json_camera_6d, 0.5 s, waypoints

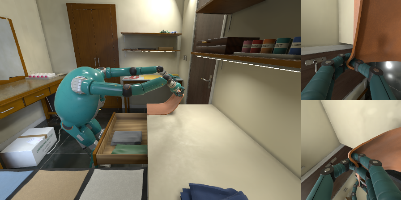R 267 -56 1152, 62 40 67, -75 56 36, 0, tips 0 -1 143, 12 7 148, -12 -3 143. L 261 -142 1367, 72 66 19, -69 68 25, 0, tips 0 6 145, 12 -4 147, -12 -3 146. Base. Camera 1347, 1 -93 -36
{"right": {"position": [0.267, -0.056, 1.152], "rotation": [0.228, 0.724, -0.651, -0.748, 0.558, 0.359], "gripper": 0.000, "thumb": [0.000, -0.001, 0.143], "index": [0.012, 0.007, 0.148], "middle": [-0.012, -0.003, 0.143]}, "left": {"position": [0.261, -0.142, 1.367], "rotation": [-0.032, 0.312, -0.950, -0.691, 0.679, 0.246], "gripper": 0.000, "thumb": [0.000, 0.006, 0.145], "index": [0.012, -0.004, 0.147], "middle": [-0.012, -0.003, 0.146]}, "base": [0.000, 0.000, 0.000]}

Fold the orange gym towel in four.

{"right": {"position": [0.271, -0.056, 1.152], "rotation": [0.228, 0.725, -0.650, -0.745, 0.560, 0.363], "gripper": 0.000, "thumb": [0.000, 0.023, 0.127], "index": [0.012, -0.018, 0.134], "middle": [-0.012, -0.016, 0.135]}, "left": {"position": [0.263, -0.142, 1.367], "rotation": [-0.031, 0.312, -0.950, -0.690, 0.681, 0.246], "gripper": 0.000, "thumb": [0.000, -0.022, 0.127], "index": [0.012, 0.020, 0.134], "middle": [-0.012, 0.017, 0.134]}, "base": [0.000, -0.001, 0.000]}
